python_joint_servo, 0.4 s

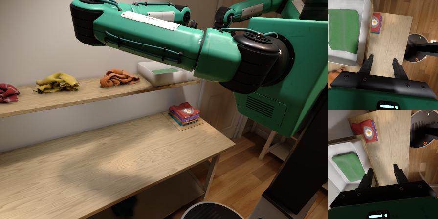R joints 125 36 -113 123 -74 67 -6, 478 -98 558, 16 10 -98, -99 7 -15, 55. L joints 101 43 -88 122 98 -75 -15, 490 83 555, 13 -31 -94, -99 7 -15, 53. Torso joints 884. Base. Camera -134 636 757, 69 -52 -51, -57 -82 7
right.servo_j([2.190, 0.621, -1.969, 2.144, -1.298, 1.177, -0.099])
right.gripper.move(0.055)
left.servo_j([1.762, 0.744, -1.530, 2.123, 1.705, -1.310, -0.265])
left.gripper.move(0.053)
torso.move(0.884)
base.move(0.000, 0.000, 0.000)

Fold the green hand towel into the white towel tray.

right.servo_j([2.212, 0.647, -1.984, 2.239, -1.298, 1.151, -0.038])
left.servo_j([1.759, 0.775, -1.535, 2.213, 1.707, -1.308, -0.208])
